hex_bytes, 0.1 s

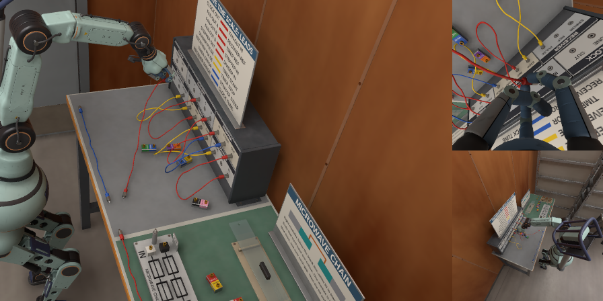R -47 1160 1585, 40 86 31, 61 -50 61, 17, tips 0 28 100, 11 1 142, -11 1 143. Base. Camera 1418, 11 68 72, 99 -16 0

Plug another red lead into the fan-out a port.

7BC8508A881B7BC8E5E6E800800800800800800800800800800800800
